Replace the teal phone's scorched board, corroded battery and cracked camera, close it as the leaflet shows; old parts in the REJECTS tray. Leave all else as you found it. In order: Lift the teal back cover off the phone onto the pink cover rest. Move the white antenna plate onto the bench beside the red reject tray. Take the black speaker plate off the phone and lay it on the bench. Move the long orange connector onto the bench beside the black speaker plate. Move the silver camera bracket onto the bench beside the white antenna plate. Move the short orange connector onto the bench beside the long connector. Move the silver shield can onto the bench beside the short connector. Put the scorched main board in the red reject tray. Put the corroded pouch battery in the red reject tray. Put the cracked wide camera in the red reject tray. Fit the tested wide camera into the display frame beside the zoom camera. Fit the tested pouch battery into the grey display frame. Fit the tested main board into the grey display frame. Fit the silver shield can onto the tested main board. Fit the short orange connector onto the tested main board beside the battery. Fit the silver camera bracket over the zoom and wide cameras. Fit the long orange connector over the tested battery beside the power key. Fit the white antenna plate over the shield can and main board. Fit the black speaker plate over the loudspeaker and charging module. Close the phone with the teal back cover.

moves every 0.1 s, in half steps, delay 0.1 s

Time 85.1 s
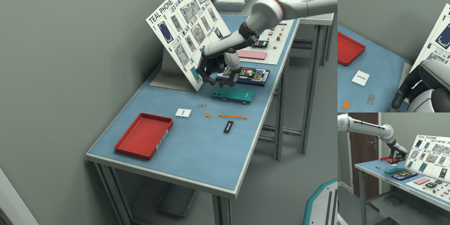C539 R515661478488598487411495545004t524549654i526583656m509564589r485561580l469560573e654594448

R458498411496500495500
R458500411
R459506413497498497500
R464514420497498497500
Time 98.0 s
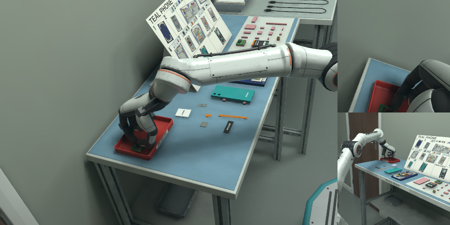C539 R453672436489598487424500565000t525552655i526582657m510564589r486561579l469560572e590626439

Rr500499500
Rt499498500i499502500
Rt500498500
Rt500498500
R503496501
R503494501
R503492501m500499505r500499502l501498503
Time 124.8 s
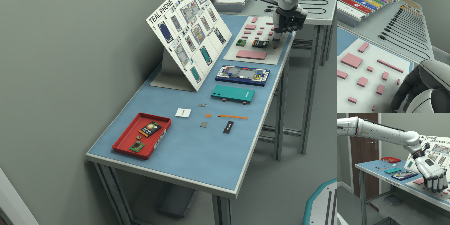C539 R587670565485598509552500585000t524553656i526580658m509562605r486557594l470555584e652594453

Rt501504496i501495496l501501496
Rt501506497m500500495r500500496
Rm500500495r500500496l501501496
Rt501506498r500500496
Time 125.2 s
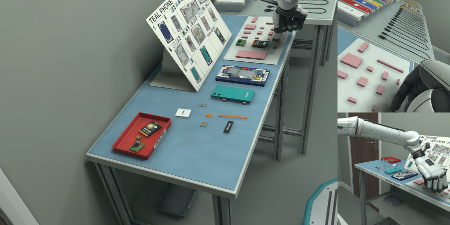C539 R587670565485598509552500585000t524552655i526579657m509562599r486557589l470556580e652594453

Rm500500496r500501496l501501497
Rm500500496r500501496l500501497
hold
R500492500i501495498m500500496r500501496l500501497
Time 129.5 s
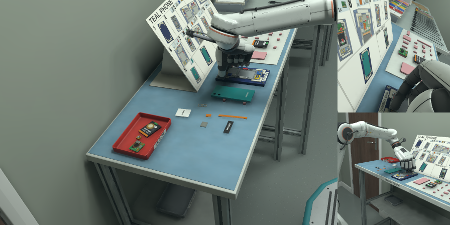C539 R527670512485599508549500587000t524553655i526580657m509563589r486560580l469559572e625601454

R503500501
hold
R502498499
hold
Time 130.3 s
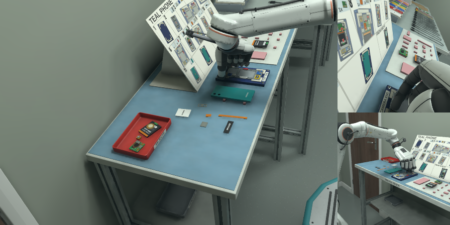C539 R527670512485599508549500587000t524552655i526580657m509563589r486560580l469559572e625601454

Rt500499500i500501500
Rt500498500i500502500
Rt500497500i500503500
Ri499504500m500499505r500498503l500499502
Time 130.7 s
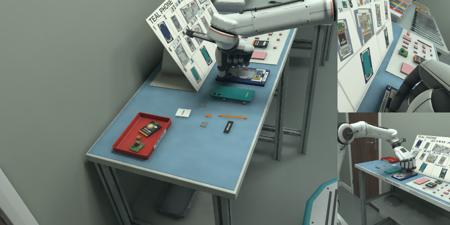C539 R527670512485599508549500587000t524551655i526581657m509563589r486560580l469559572e625601454

Rm500499508r500498506
Rt500500499l500499502
Rm500500503l501499502
Rm500500501r500500502l501500502
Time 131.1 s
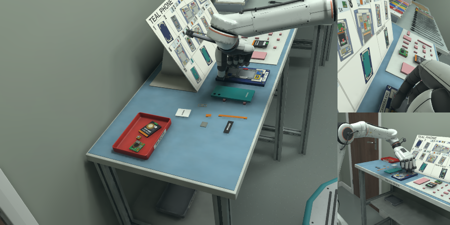C539 R527670512485599508549500587002t524550655i525584657m509562596r486558585l469558575e625601454

Ri500500499l501500502
R503494501l501500502
R503490501m500500502r500500502l500500502
R502488499m500500503r500500503l500499502
R510488498i500499500l500499502
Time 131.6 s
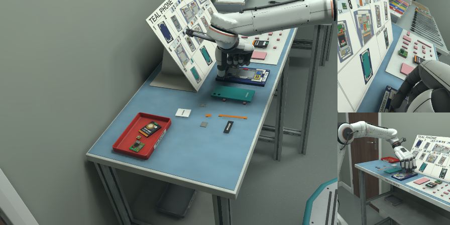C539 R527669512485599508549500587002t524550654i525584657m509562598r486558588l469558577e626601454

R524490496m499500503r500500503l500500502
R527492497m499500503r500500503l501500502
Rm500500503r500500503l501500502
Rm500500503l501500502
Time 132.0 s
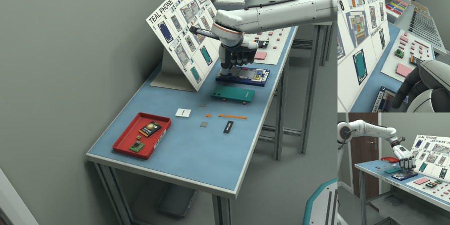C539 R531667511485598508549500587002t524550654i525584657m509561601r486558591l469557580e630599453

Rm500500503r500499502l500500502
Rm500501503l500500502
R503492501t500494500i499505500
R503480501t500488501i499511500l501499502
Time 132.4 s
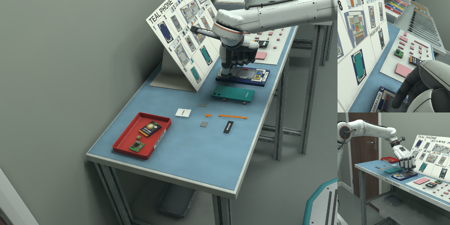C539 R531667511485599508549500587002t524550654i525584657m509561604r486557594l469557583e629599453

R512472512500498500500t499485502i498514500
R525470532
R542476556500496500500t499495500
R555488574500494500500t500499498
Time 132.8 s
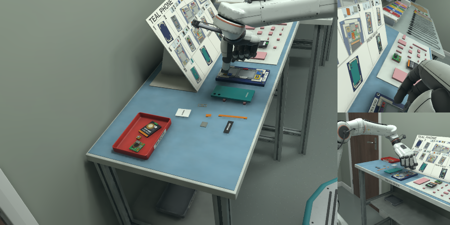C539 R534662516485599508548500588024t523535656i524598657m509562605r486557594l470556584e633598454

R563498582
R563498583501496502500
R563496583503494501500
R564498585502496499500
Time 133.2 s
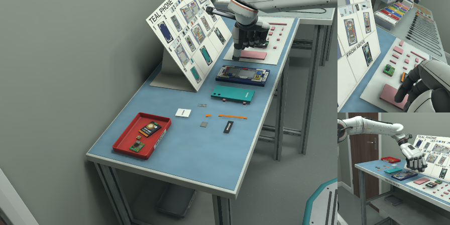C539 R547661534484599507544501590025t523534654i523599657m509562605r486557594l470556584e642596455

R563498583502496499500
R564498585503496501500
R557504575503496501500
R547516560
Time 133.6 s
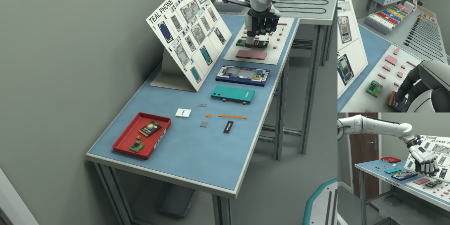C539 R560661552484599506540501591025t523534654i523599657m509562605r486557594l470556584e646595456

R530526539502498499500
R514530518
R503522503
R499510498
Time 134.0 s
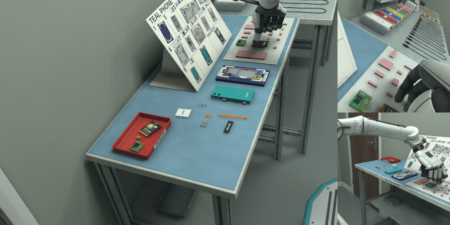C539 R566667560484599506539501592025t523534654i523599657m509562605r486557594l470556584e646595457

R499502498
hold
hold
hold
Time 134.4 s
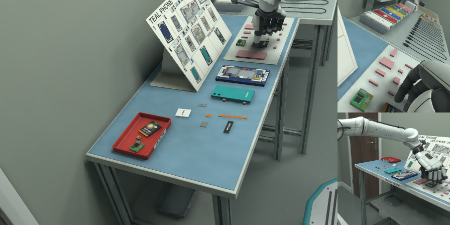C539 R565667560484599507539500592025t523534654i523599657m509562605r486557594l470556584e646595457

hold
hold
R499498498
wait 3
R493504503
R484508507
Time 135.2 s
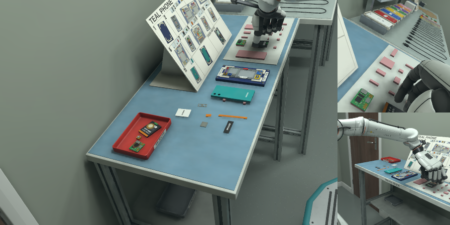C539 R565667560484599507539500592025t523534654i523599657m509562605r486557594l470556584e645596458

R482514508
R487516506
R495510502
hold
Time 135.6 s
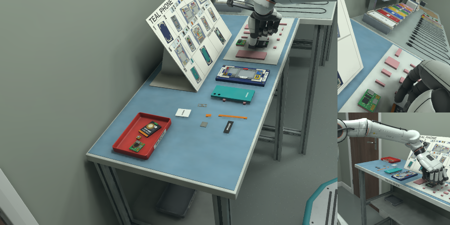C539 R561671561485599506539500592025t523534654i523599657m509562605r486557594l470556584e642596460

hold
hold
Rt501504500i501497499
Rt501506501i501494500
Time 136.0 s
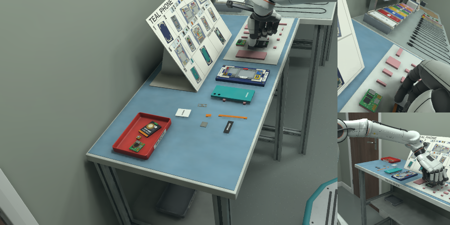C539 R561671561484599507539500592024t523535654i524598657m509562605r486557594l470556584e643596460

hold
Rt500499500i499500500
Rt500501498i500498498m500500499r500500499
Rt500503497i501496497m500500496r500500496l500500497
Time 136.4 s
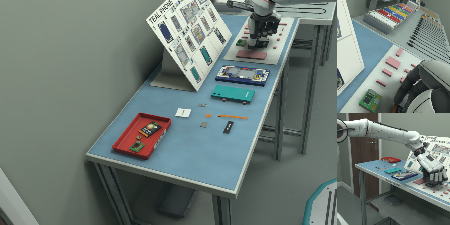C539 R561671561484599507539500592021t524537655i524596657m509562605r486557594l470556584e643596460

Rt500505498i501494498m500499495l501500496
Rm500500495r500500496l501501496
Rt501507498m500500495r500500496l501501496
Ri501494498m500500496r500500496
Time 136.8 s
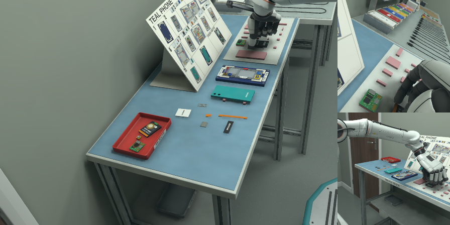C539 R561671561484599507539500592021t524537654i524595656m509562599r486557589l470557580e643596460

Rm500500496r500501496l500501497
Rm500500496r500501496l500501497
hold
R502496499t500506499m500500496r500501496l500501497
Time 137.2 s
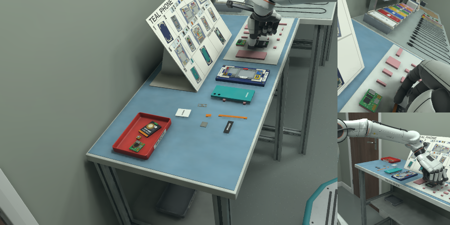C539 R561671561484599507539500592021t524537654i524596657m509562594r486558584l470558576e643596460

R502486499
R501474497m500501497r499501497l500501497
R494458487
R487450471500502500500m500502498r499502498l500501499
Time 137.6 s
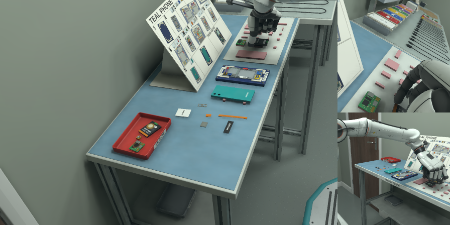C539 R561666560484599507539500592021t524537655i524596657m509563590r486558581l469559573e643596459

R477464444
R466488419
R459500407
R459500407
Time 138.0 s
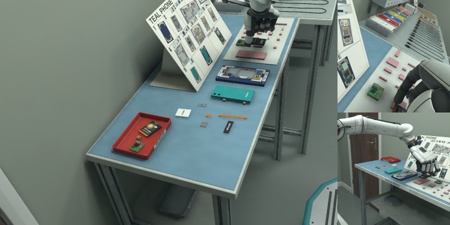C539 R554661545484598508540500592022t524537655i524595657m509564589r486560580l469560572e644595455

R459500407499502498500
R459502407
R459502407
R460502410
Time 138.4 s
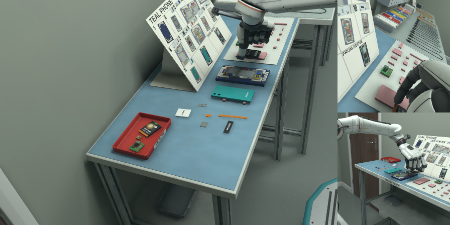C539 R545661524485598509541499591022t524537655i524595657m509564589r486560580l469560572e643595452

R467510425498500501500
R474520442
R487528466
R497528488496500500500
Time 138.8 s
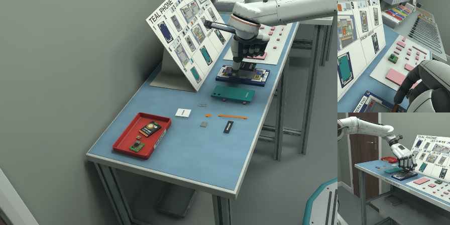C539 R539665511485598509542498591022t524537655i524595657m509564589r486560580l469560572e640596451

R502516499
R503504501
hold
hold
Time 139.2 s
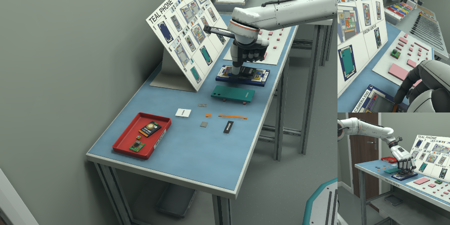C539 R539667511485599507542500591022t524537655i524595657m509564589r486560580l469560572e640596451

hold
hold
hold
R503498501
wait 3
R503500501510500509500
R503504501518500516500
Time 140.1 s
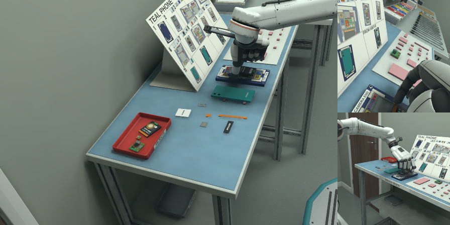C539 R539667512483598510542498591022t524537655i524595657m509564589r486560580l469560572e641596450

R504504498512498512500
R502506499504500505500
R504504498
R505502496
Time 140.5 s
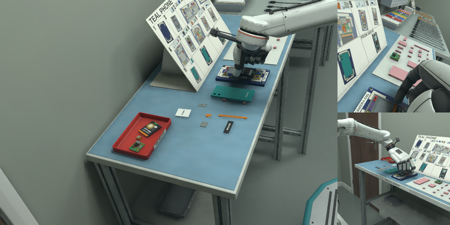C539 R539669512477596516542495591022t524537655i524595657m509564589r486560580l469560572e644595449

R504500498494500496500
R501504502486500493500
R500506504487500490500
R500504504494498492500
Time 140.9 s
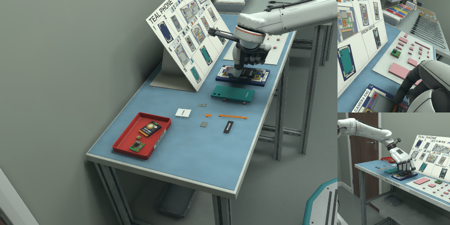C539 R539670511481598509542500591022t524537655i524596657m509564589r486560580l469560572e642596450

R500502500498500495500
R500498500498500496500
hold
R501500502
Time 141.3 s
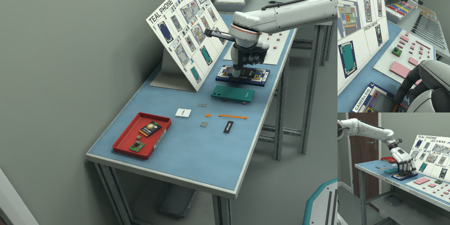C539 R539670511485599507541500591022t524537655i524596657m509564589r486560580l469560572e640596451

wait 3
Rt500503499i500497499
Rt499500500i500499500
Rt500499500i500501500
Rt500498500i500502500
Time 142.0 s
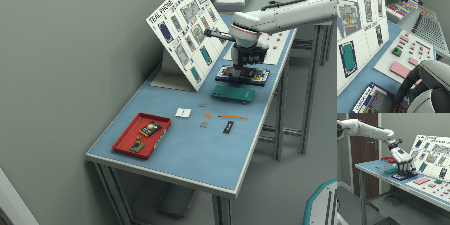C539 R539670512485599507541500591022t523537655i524596657m509564589r486560580l469560572e640596451

Rt500497500i500503500
Rt500497500i500503500
hold
hold
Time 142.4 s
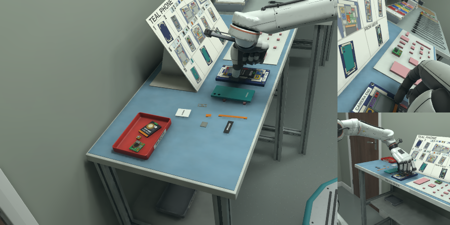C539 R539670512485599507541500591026t523534655i524599657m509564589r486560580l469560572e639596451

Rt500499500
hold
R502496499m500500501r501500501l500500501
R502492499m500499507r501497504l499500504
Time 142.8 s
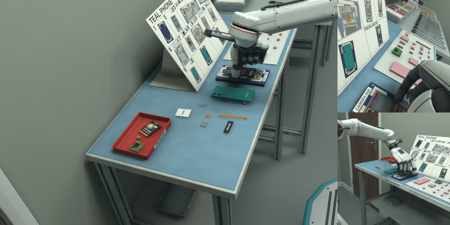C539 R539670512485599507541500591028t523533655i524599657m509564589r486560580l469560572e640596451

R502490499t500501500m500499508r501498509l500497507
R503488501m500500508r500499507l501496508
R503490501m500500508r499499504l502497506
Rm500499507r499500503l501500502
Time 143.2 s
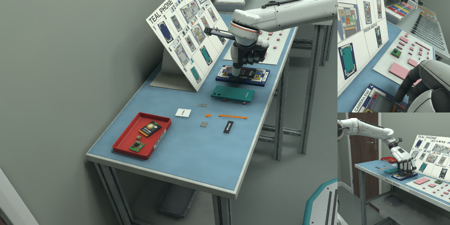C539 R539668512485599507541500591026t523534655i524599657m509563599r486558588l469556581e640596451

Rm500498506l501500502
Rr500501504l501500502
Rr500500503
R500490500t501507500i500494500r500500503l500499502
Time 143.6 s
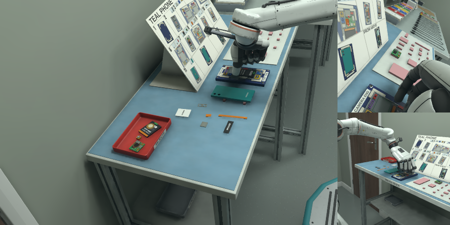C539 R539668512485599507541500591025t523534655i524599657m509561605r486558592l470556583e640596451

R500478500t501512500i501489500
R504468509500494500500t501512500i501488500
R508468523500484500500t500508500i501493500
R511474539500476500500t500505500i501495500
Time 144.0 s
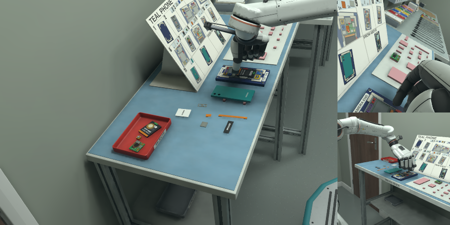C539 R540662514484599507536500593007t525546655i525588657m509561605r486557593l469555585e642596451

R513486549500468500500t499500500i500499500
R514496555499464503500t500495499i501496499m500500499r500500499l501501499
R514498555499464503500t500498500i500498500m500500501r500500501l501500500
R516498556501464502500i500499500
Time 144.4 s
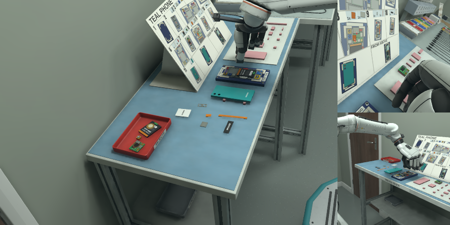C539 R542661525484599501511501599007t524544655i526584656m509561604r486557593l470556584e649595451

R514498557503464503500t500505499i500498499m500500499r500500499l500500499
R514498557502464504500t500503500i499500500m499501500r500499500l500501500
R514498557501464502500t500502499i500498499r500500499l500501500
R514498555501464502500t500503499i500497499m500500498r500500498l501500499
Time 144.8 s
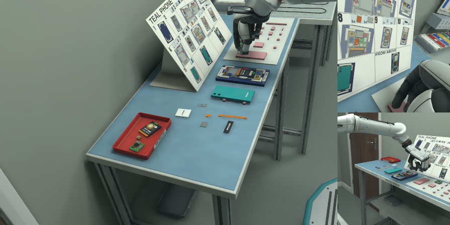C539 R544661537484599496483501599003t524548654i525584656m509562605r486557593l470556584e651594451

R514498555501464502500t500501500i500501500m500500501r500500501l500499500
R514498557502464504500i500501501r500500501
R514498557502464504500l500500501
R513498558502464504500
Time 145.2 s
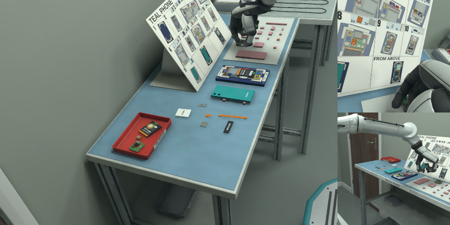C539 R547661549485599492456501590002t524549654i526584657m509562605r486557594l469555584e650595455

R513498558502464504500
R513500558501464502500
R512500556501464502500
R512500556499464503500
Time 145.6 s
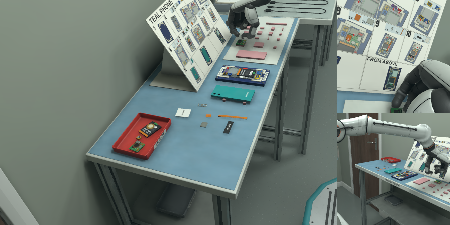C539 R549661561488599489433500574003t524549654i526585657m509562605r486557594l470556585e645597465

R514498555499464503500
R512504552501468502500
R509516544501472502500
R506526528499482503500
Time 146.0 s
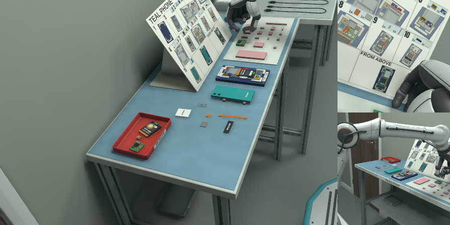C539 R552662572491599486416500555003t524549654i526585657m509562605r486557594l470556585e640602479

R504530514498492501500
R503522501
R501510497
hold
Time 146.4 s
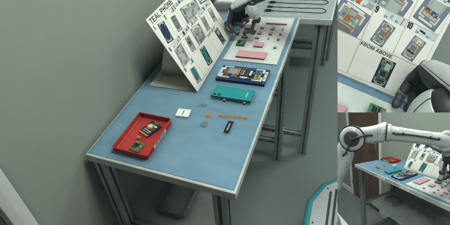C539 R552667574491598485414500551003t524549654i526585657m509562605r486557594l470556585e639603482

hold
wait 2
R500498496
hold
hold
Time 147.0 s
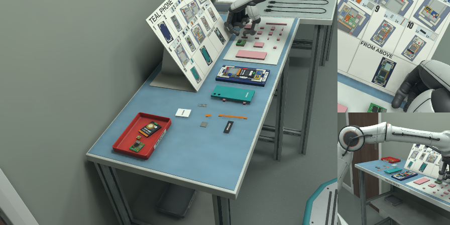C539 R552667574491598485414500552003t524549654i526585657m509562605r486557594l470556585e639603481

hold
R497502488
R491506480
R491510480
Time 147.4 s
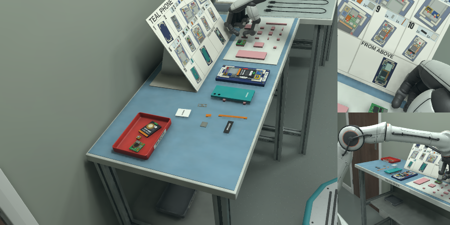C539 R551668573491598485414500552003t524549654i526585657m509562605r486557594l470556585e639603480

R493514485
R497510493501498502500
hold
hold
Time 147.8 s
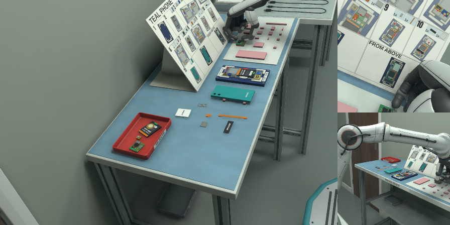C539 R550671570491598485414500551003t524549654i526585657m509562605r486557594l470556585e639602479

hold
Rt500503500i500497499
Rt500505500i500494499
hold
Rt500504500i501495500
